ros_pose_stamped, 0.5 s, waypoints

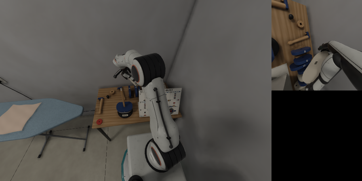R 701 104 276, -11 -59 -80, 82 40 -41, 136, tips 21 -25 168, 31 164 169, 6 164 172, -22 182 158, -45 150 144. Base. Camera 19 148 920, 64 -8 -77, -13 -99 0
pose: {position: {x: 0.7010, y: 0.1038, z: 0.2755}, orientation: {x: 0.457, y: 0.831, z: -0.300, w: 0.101}}
gripper: {position: 0.1363}
thumb: {thumb_x: 0.0208, thumb_y: -0.0247, thumb_z: 0.1681}
index: {index_x: 0.0314, index_y: 0.1641, index_z: 0.1694}
middle: {middle_x: 0.0057, middle_y: 0.1638, middle_z: 0.1719}
ring: {ring_x: -0.0217, ring_y: 0.1816, ring_z: 0.1582}
little: {little_x: -0.0447, little_y: 0.1496, little_z: 0.1444}
base: {forward: 0.0000, left: 0.0000, turn_left: 0.000}

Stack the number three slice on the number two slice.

pose: {position: {x: 0.6736, y: 0.0746, z: 0.3447}, orientation: {x: 0.244, y: 0.848, z: -0.447, w: 0.148}}
thumb: {thumb_x: 0.0192, thumb_y: -0.0160, thumb_z: 0.1713}
middle: {middle_x: 0.0059, middle_y: 0.1526, middle_z: 0.1740}
ring: {ring_x: -0.0216, ring_y: 0.1815, ring_z: 0.1582}
little: {little_x: -0.0462, little_y: 0.1543, little_z: 0.1411}
base: {forward: 0.0000, left: -0.0001, turn_left: 0.000}
